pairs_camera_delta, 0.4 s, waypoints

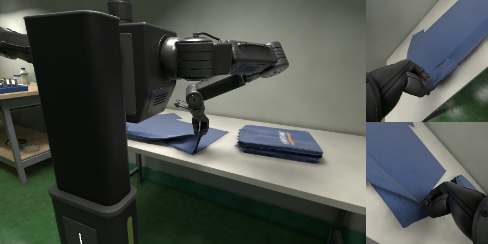R 61 55 909, -10 99 14, 47 -8 88, 0, tips 13 38 102, 18 49 105, 3 48 104, -11 44 102, -24 46 92. L -398 -51 1034, -8 98 19, -50 12 -86, 0, tips 13 -36 102, 18 -49 105, 3 -48 105, -10 -44 102, -24 -46 92. Base. Camera 408, 1 -96 -30

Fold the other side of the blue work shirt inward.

R: position x=-4 y=+3 z=-8 rotation rx=-0.8 ry=-1.3 rz=+0.3 grip=+1 thumb thumb_x=+1 thumb_y=+7 thumb_z=-3 index index_x=+0 index_y=-7 index_z=-2 middle middle_x=+0 middle_y=-1 middle_z=+0 ring ring_x=+0 ring_y=+0 ring_z=+0 little little_x=+0 little_y=+0 little_z=+0 | L: position x=-18 y=+40 z=-25 rotation rx=+1.4 ry=-0.6 rz=-1.2 grip=+1 thumb thumb_x=+0 thumb_y=-6 thumb_z=-2 index index_x=+0 index_y=+6 index_z=-2 middle middle_x=+0 middle_y=+1 middle_z=-1 ring ring_x=+0 ring_y=-1 ring_z=+0 little little_x=+0 little_y=+0 little_z=+0 | base forward=+0 left=+0 turn_left=+0.0
